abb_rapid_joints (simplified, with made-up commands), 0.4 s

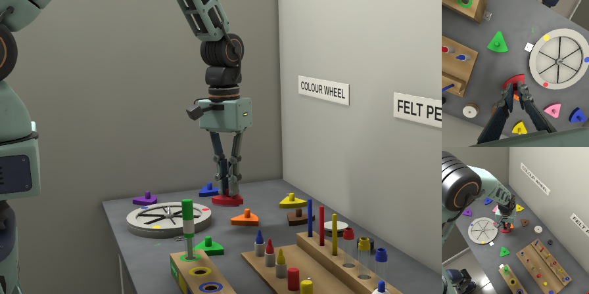R joints -7 40 10 111 -13 30 -15, 471 121 901, 0 0 -100, -66 76 0, 11. Torso joints 435. Base. Camera 119 -1057 1239, 27 94 -20, 96 -29 -5
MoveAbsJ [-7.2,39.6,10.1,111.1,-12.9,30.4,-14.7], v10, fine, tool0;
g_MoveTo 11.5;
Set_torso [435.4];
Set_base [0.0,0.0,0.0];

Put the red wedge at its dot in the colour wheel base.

MoveAbsJ [-4.2,40.1,18.8,112.6,-23.5,31.1,-38.4], v100, fine, tool0;
g_MoveTo 0.0;
Set_base [-0.1,-0.1,0.0];
